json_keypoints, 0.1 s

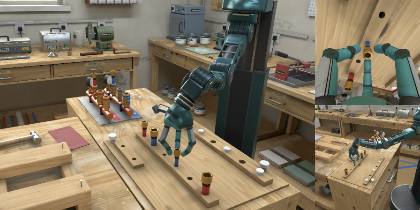R 715 11 92, 0 0 -100, -81 59 0, 33, tips 0 -25 152, 22 13 153, -21 12 153. Base. Camera 1510 380 594, -81 -46 -37, -50 87 3
{"arm": {"points": [715.0, 10.8, 211.6, 736.1, -4.5, 91.5, 693.2, 26.6, 91.7], "thumb": [0.0, -25.3, 152.2], "index": [21.8, 12.6, 152.6], "middle": [-20.7, 12.0, 152.7]}, "base": [0.0, 0.0, 0.000]}

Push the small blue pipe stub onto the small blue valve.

{"arm": {"points": [714.1, 10.5, 207.5, 731.5, -2.2, 87.4, 696.1, 23.6, 87.6], "thumb": [0.0, -21.3, 152.2], "index": [16.8, 9.6, 152.6], "middle": [-15.7, 8.9, 152.7]}}
